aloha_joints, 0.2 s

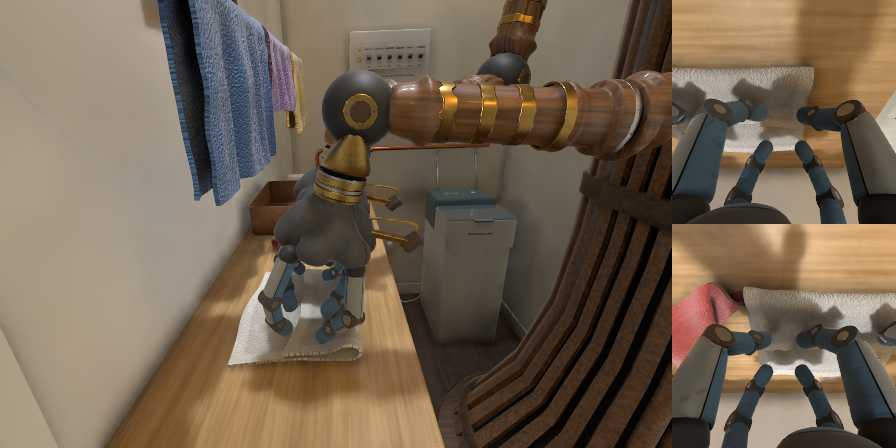R joints -32 11 -5 81 -8 -80 -7, 591 77 911, 26 0 -96, 68 71 18, 52, tips 0 -36 179, 36 0 179, 0 36 179, -36 0 179. L joints 9 -3 -9 97 -1 -78 -45, 591 238 911, 27 0 -96, -68 70 -19, 52, tips 0 36 179, 42 0 179, 0 -36 179, -36 0 179. Torso joints 668. Base. Camera 534 632 1202, 3 -93 -36, -100 -2 -3
[0.153, -0.054, -0.155, 1.695, -0.011, -1.368, -0.780, 0.27, 0.000, 0.036, 0.179, 0.042, 0.000, 0.179, 0.000, -0.036, 0.179, -0.036, 0.000, 0.179, -0.554, 0.186, -0.094, 1.418, -0.146, -1.389, -0.129, 0.26, 0.000, -0.036, 0.179, 0.036, 0.000, 0.179, 0.000, 0.036, 0.179, -0.036, 0.000, 0.179, 0.668, 0.000, 0.000, 0.000]

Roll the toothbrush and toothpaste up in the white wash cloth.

[0.153, -0.066, -0.154, 1.722, -0.014, -1.370, -0.782, 0.30, 0.000, 0.040, 0.179, 0.043, 0.000, 0.179, 0.000, -0.039, 0.179, -0.039, 0.000, 0.179, -0.555, 0.174, -0.097, 1.446, -0.152, -1.395, -0.128, 0.30, 0.000, -0.039, 0.179, 0.040, 0.000, 0.179, 0.000, 0.039, 0.179, -0.039, 0.000, 0.179, 0.668, 0.000, 0.000, 0.000]
